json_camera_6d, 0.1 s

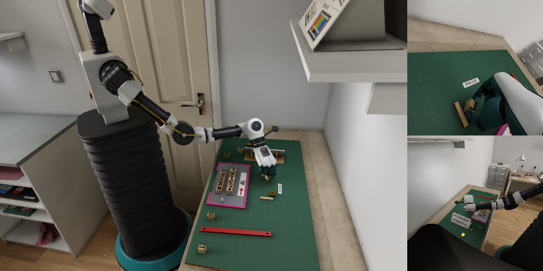R 284 174 1103, 8 85 52, 36 45 -81, 9, tips 15 30 124, 16 65 125, 7 44 65, -10 41 58, -22 41 52. Base. Camera 789, -9 -85 -52
{"arm": {"position": [0.284, 0.174, 1.103], "rotation": [0.928, -0.256, 0.271, 0.363, 0.455, -0.813], "gripper": 0.009, "thumb": [0.015, 0.030, 0.124], "index": [0.016, 0.065, 0.125], "middle": [0.007, 0.044, 0.065], "ring": [-0.010, 0.041, 0.058], "little": [-0.022, 0.041, 0.052]}, "base": [0.000, 0.000, 0.000]}

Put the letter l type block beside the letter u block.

{"arm": {"position": [0.278, 0.155, 1.094], "rotation": [0.918, -0.267, 0.293, 0.388, 0.449, -0.805], "gripper": 0.000, "thumb": [0.016, 0.040, 0.121], "index": [0.017, 0.055, 0.122], "middle": [0.007, 0.045, 0.063], "ring": [-0.010, 0.041, 0.057], "little": [-0.022, 0.042, 0.051]}, "base": [0.000, 0.000, 0.000]}
